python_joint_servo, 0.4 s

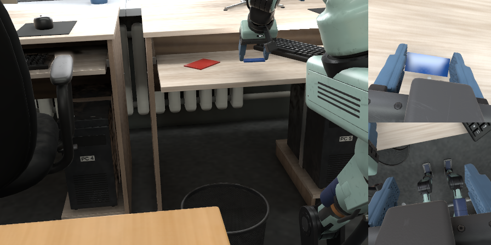R joints -41 45 -26 76 -4 61 23, 430 7 868, 0 0 -100, 0 -100 0, 94. L joints -23 55 -35 100 -29 -14 32, 506 163 696, 57 -3 -82, -6 -100 0, 61. Torso joints 276. Camera -742 484 1041, 91 -8 -40, -10 -99 -3
right.servo_j([-0.718, 0.793, -0.453, 1.331, -0.072, 1.061, 0.400])
right.gripper.move(0.094)
left.servo_j([-0.410, 0.955, -0.613, 1.741, -0.508, -0.247, 0.559])
left.gripper.move(0.061)
torso.move(0.276)

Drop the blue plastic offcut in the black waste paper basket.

right.servo_j([-0.717, 0.794, -0.453, 1.330, -0.072, 1.061, 0.400])
left.servo_j([-0.542, 0.934, -0.753, 2.050, -0.367, -0.460, 0.502])
left.gripper.move(0.051)
